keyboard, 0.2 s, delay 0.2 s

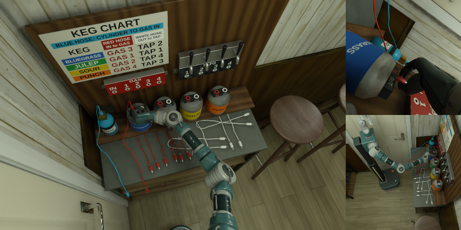R -193 1029 516, -64 16 76, -76 1 -65, 16, tips 15 32 124, 23 63 125, 6 62 124, -10 44 55, -22 42 51. Base. Camera 2057, 0 91 42, 100 0 0

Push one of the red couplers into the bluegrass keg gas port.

> a2 r6 w1 k7 q1 l1 z4 middle 0 1 1 ring 0 -1 3 little 1 -2 4
